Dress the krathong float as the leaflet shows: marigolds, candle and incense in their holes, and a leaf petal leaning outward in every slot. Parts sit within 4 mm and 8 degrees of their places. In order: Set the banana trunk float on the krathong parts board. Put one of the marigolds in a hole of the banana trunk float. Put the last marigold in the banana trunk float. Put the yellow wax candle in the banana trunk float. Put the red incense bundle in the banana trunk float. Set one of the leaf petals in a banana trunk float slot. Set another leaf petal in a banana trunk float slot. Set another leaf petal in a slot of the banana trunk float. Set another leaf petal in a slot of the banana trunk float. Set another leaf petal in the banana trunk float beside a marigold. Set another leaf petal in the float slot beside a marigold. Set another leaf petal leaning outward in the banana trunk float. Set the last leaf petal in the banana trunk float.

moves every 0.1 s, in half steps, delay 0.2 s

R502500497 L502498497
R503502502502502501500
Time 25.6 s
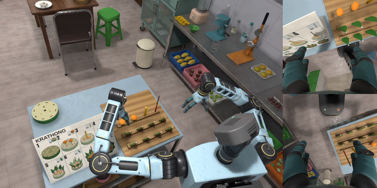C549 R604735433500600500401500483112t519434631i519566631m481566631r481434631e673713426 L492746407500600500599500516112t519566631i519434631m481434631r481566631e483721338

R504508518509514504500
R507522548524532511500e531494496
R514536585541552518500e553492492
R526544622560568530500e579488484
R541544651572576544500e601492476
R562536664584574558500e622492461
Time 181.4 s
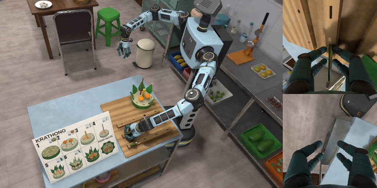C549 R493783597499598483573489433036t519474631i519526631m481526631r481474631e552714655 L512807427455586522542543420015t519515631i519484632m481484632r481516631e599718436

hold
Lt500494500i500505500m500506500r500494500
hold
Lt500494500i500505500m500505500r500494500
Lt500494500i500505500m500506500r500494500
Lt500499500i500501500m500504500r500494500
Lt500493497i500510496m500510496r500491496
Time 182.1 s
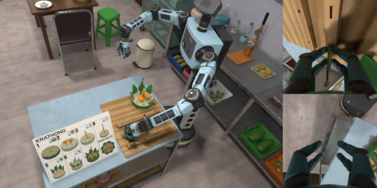C549 R493783597499598483573489433036t519474631i519526631m481526631r481474631e552714655 L512807427455586522542543420005t519510632i519489631m481489632r481509632e599718436

Lt500487493i500520490m500519489r500483490
Lt500482489i500526484m500527483r500476484
Lt500483490i500525485m500525484
Lt500484491m500525485r500477486
Li500524486
hold
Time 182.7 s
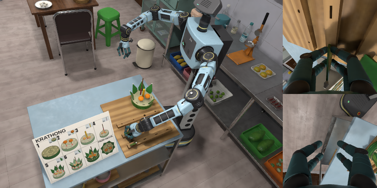C549 R493783597499598483573489433036t519474631i519526631m481526631r481474631e552714655 L512807427455586522542543420001t519507630i519490631m481492631r481507631e599718436

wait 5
L504480501
L504462501
L506442499
L509432507501502498500
L521426535501506496500
L535428571501512493500
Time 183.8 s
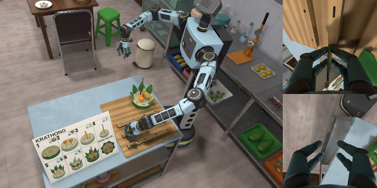C549 R493783597499598483573489433036t519474631i519526631m481526631r481474631e552714655 L513799427455586522542543420001t519507630i519490631m481492631r481507631e602713433

L552444612500520490500e539452480
L564464642501528488500
L573484660499534492500
L577496668497538495500
L577504668494534501500
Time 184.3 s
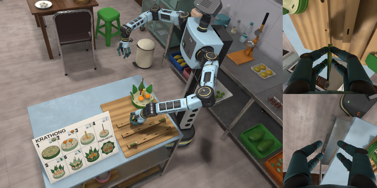C549 R493783597499598483573489433036t519474631i519526631m481526631r481474631e552714655 L522789449463589527533540414001t519507630i519490631m481492631r481507631e611704429

L572508664496530505500
L564514648499522507500t499485492
L553518626502518507500
L538524591
L524526557
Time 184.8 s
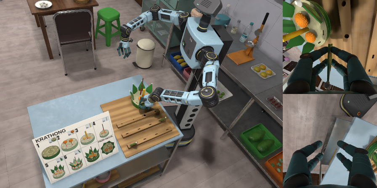C549 R493783597499598483573489433036t519474631i519526631m481526631r481474631e552714655 L536791480466589531515537408001t519507631i519491631m481492631r481507631e612705429

L513520528502504501500
hold
hold
hold
hold
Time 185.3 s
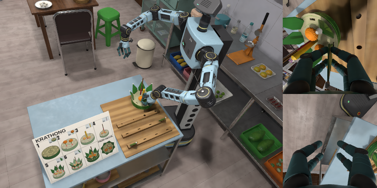C549 R493783597499598483573489433036t519474631i519526631m481526631r481474631e552714655 L539795488466588533511538408001t519508631i519491631m481492631r481507631e610707430

hold
hold
hold
L501502498
hold
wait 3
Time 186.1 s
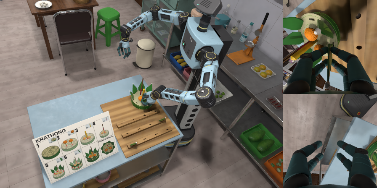C549 R493783597499598483573489433036t519474631i519526631m481526631r481474631e552714655 L539795487466588533511538408001t519508631i519491631m481492631r481507631e610707430

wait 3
L502500501500502500500
L503504500500504503500
L503508500500506503500
L503512500
L503512500
L503514500e488498503
L503514500
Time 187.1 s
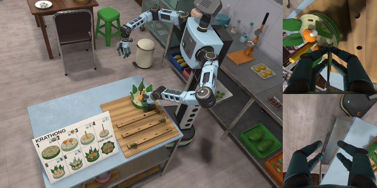C549 R493783597499598483573489433036t519474631i519526631m481526631r481474631e552714655 L539797487466588534508539408001t519508631i519491631m481492631r481507631e609707430

L502514501
L502514501
L502514501t500485493i500525485
L503514500
L503514500
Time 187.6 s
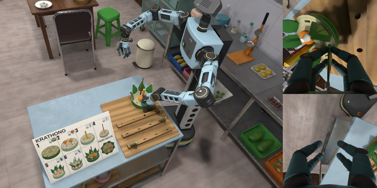C549 R493783597499598483573489433036t519474631i519526631m481526631r481474631e552714655 L539800487466588534508539408001t519508631i519491631m481492631r481507631e607708431

L502510501
hold
hold
hold
Lt500489495i500518490m500518490r500483491
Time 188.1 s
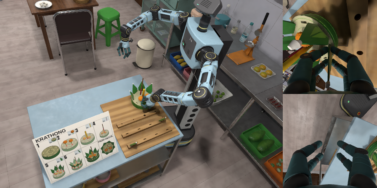C549 R493783597499598483573489433036t519474631i519526631m481526631r481474631e552714655 L539802487466588534508539408001t519508631i519491630m481492631r481507631e607709431

Lt500497499i500505498m500505498r500495498
Lt500501500i500499500m500499500r500501500
Lt500503500i500497500m500497500r500503500
Lt500505500i500495500m500495500r500506500
Lt500508500i500492500m500492500r500509500
Li500495500m500494500r500507500
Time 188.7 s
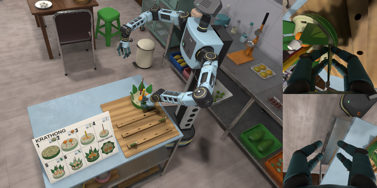C549 R493783597499598483573489433036t519474631i519526631m481526631r481474631e552714655 L539802487466588534508539408006t519510631i519488631m481489631r481510631e607709431

Lt500503500i500498500r500504500
L504496498
L503482492
L506464487
L507444478
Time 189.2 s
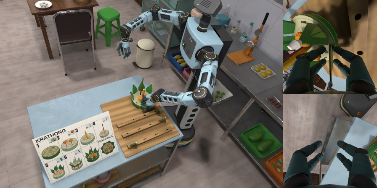C549 R493783597499598483573489433036t519474631i519526631m481526631r481474631e552714655 L539802487466588534508539408018t519517631i519483631m481483631r481517631e607708431

L511434470
L511426457502500501500
L509428441502498501500
L501444412503496502500
L495464384503492502500
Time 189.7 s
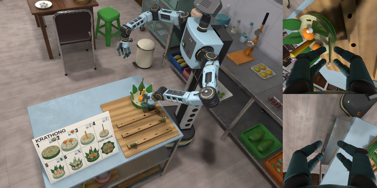C549 R493783597499598483573489433036t519474631i519526631m481526631r481474631e552714655 L540790481466588534508539408018t519517631i519483631m481483631r481517631e618704428

L488482360502488501500
L482492345498484499500
L480496339497480498500
L477496336498476496500
L477494336501474496500
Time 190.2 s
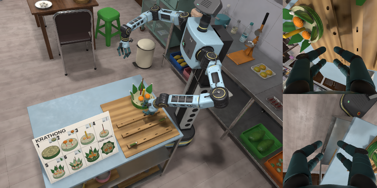C549 R493783597499598483573489433036t519474631i519526631m481526631r481474631e552714655 L538784455463587532515540409018t519517631i519483631m481483631r481517631e627703428

L475496338501472496500e460498499
L471502340502472497500
L469510346501470498500
L469522366502474501500
L469532394501476506500
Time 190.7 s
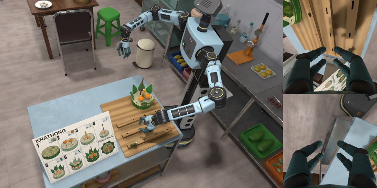C549 R493783597498598483573489433036t519474631i519526631m481526631r481474631e552714655 L533784421461588527532541415018t519517631i519483631m481483631r481517631e619703428

L473538430499484504500
L480536461498488503500
L490526484
hold
hold
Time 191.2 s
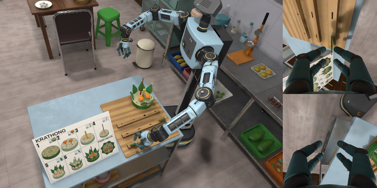C549 R493783597498598483573489433036t519474631i519526631m481526631r481474631e552714655 L527790403456586524542543420018t519517631i519483631m481483631r481517631e607709431

hold
hold
hold
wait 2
L502496504
hold
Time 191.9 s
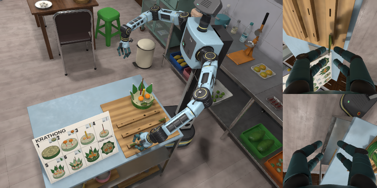C549 R493783597499598483573489433036t519474631i519526631m481526631r481474631e552714655 L526791402455587522543542420018t519517631i519483631m481483631r481517631e607709431

hold
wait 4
L497516510t500498499i500503499m500504499r500497499
L492536517502500501500t500493498i500510497m500511497r500489497
L485558526t500497499i500503499m500504499r500496499
L482568529t500493498i500510497m500510496r500490496
